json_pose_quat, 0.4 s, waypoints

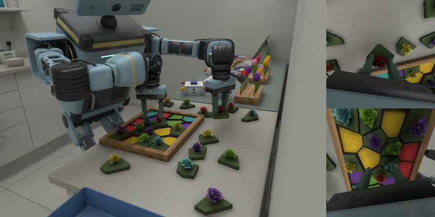R 390 -18 80, 0 0 -100, -85 -52 0, 53. L 584 160 100, 0 0 -100, -24 -97 0, 38. Base. Camera 1029 -610 432, -66 67 -35, 72 69 -4
{"right": {"position": [0.390, -0.018, 0.080], "rotation": [0.000, -0.873, 0.489, -0.001], "gripper": 0.053}, "left": {"position": [0.584, 0.160, 0.100], "rotation": [0.002, -0.993, 0.122, -0.001], "gripper": 0.038}, "base": [0.000, 0.000, 0.000]}

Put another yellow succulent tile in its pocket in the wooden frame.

{"right": {"position": [0.428, -0.140, 0.080], "rotation": [-0.001, -0.873, 0.488, -0.001]}, "left": {"position": [0.451, 0.082, 0.100], "rotation": [0.001, -1.000, 0.004, 0.003], "gripper": 0.035}}
